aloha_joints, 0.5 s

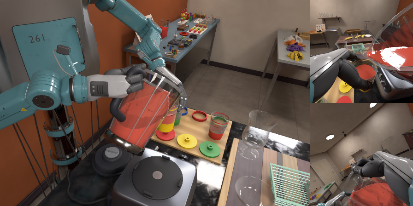R joints 25 18 -34 110 48 -31 60, 466 45 401, 2 98 -18, 98 1 18, 0, tips 46 53 117, 21 40 66, 5 40 64. L joints 24 51 -46 124 14 -61 104, 459 182 242, 29 -54 -79, -88 -47 0, 66, tips 15 -6 125, 21 -88 125, 4 -87 125. Torso joints 569. Base. Camera 793 -310 651, -51 65 -56, 76 64 5
[0.422, 0.894, -0.807, 2.159, 0.252, -1.065, 1.807, 0.69, 0.015, -0.006, 0.125, 0.021, -0.088, 0.125, 0.004, -0.087, 0.125, 0.433, 0.313, -0.602, 1.927, 0.845, -0.543, 1.053, 0.00, 0.046, 0.053, 0.117, 0.021, 0.040, 0.066, 0.005, 0.040, 0.064, 0.569, 0.000, 0.000, 0.000]

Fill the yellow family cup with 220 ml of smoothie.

[0.303, 1.282, -0.759, 2.135, 0.514, -0.584, 1.658, 0.54, 0.016, -0.025, 0.124, 0.021, -0.075, 0.126, 0.004, -0.079, 0.124, 0.438, 0.316, -0.598, 1.939, 0.832, -0.565, 1.061, 0.00, 0.025, 0.069, 0.111, 0.021, 0.043, 0.064, 0.006, 0.043, 0.062, 0.570, 0.000, 0.000, 0.000]
